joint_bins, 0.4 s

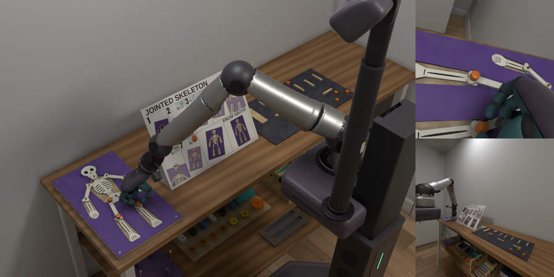R joints -39 64 5 75 36 16 -50, 483 463 30, -14 -4 -99, 51 85 -11, 10, tips 17 29 107, 17 64 108, 6 44 73, -10 39 64, -22 39 58. Torso joints 738. Base. Camera -560 1057 1364, 57 -49 -66, -65 -76 0

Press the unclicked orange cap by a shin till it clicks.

128 126 129 130 128 126 127 26 128 128 128 128 128 128 128 128 129 128 129 129 128 128 128 128 128 128 128
